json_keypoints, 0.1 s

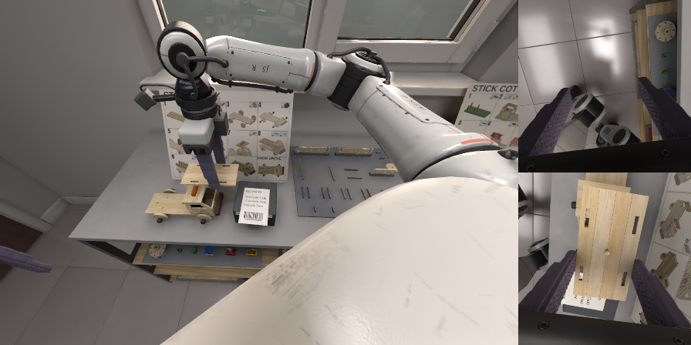R 438 -114 169, -1 0 -100, 82 -57 -1, 71. L 380 280 147, -1 1 -100, 82 -57 -1, 86. Base. Head -33 49. Camera 136 -43 499, 55 -36 -75, -55 -84 0
{"right": {"points": [439.7, -113.7, 289.3, 401.2, -88.0, 169.5, 475.8, -140.4, 169.0]}, "left": {"points": [381.5, 278.6, 267.0, 423.8, 249.1, 146.3, 336.6, 310.3, 147.8]}, "base": [0.0, 0.0, 0.000], "head": [-0.578, 0.850]}

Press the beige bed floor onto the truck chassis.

{"right": {"points": [467.3, -59.5, 297.3, 434.0, -35.8, 177.4, 500.5, -82.4, 177.2]}, "left": {"points": [381.3, 278.6, 267.1, 423.6, 248.9, 146.4, 336.4, 310.2, 147.9]}, "base": [0.0, -0.1, 0.000]}
